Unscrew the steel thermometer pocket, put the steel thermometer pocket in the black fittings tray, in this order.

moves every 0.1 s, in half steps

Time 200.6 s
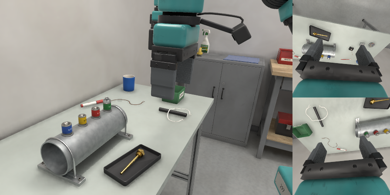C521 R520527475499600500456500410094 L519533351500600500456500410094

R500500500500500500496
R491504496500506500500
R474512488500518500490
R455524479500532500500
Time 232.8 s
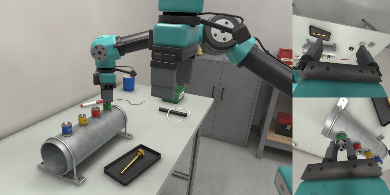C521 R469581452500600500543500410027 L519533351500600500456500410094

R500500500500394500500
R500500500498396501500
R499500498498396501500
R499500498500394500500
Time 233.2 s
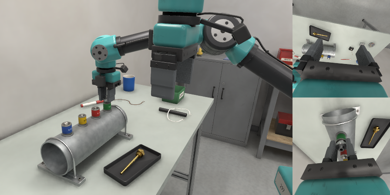C521 R469581452500600500591500458027 L519533351500600500456500410094

R499500498500396500500
R499500498498394501500
R500500500498396501500
R500500500498396501500
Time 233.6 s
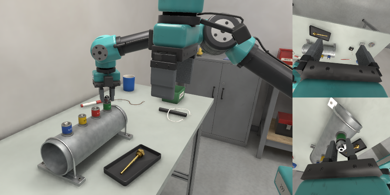C521 R469580452500600500590500544027 L519533351500600500457500410094

R499500498498396501500
R499500498498396501500
R500500500498404501500
R500500500500418500511
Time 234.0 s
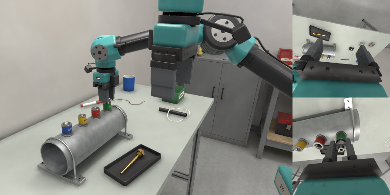C521 R469580452500600500536500593027 L519533351500600500456500410094

R500500500500448500500
R500500500498480499500
R500500500
R500500500500504500500
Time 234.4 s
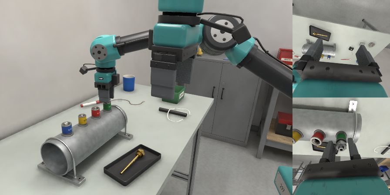C521 R469580452500600500521500598038 L519533351500600500456500410094

R500500500500538500500
R500500500500578500500
R500500500502598499500
R500500500502604499500
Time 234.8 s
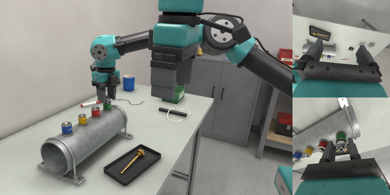C521 R469580452500600500572500569038 L519533351500600500456500410094

R500500500500604500500
R500500500500602500500
R500500500500604500500
R500500500502604499500
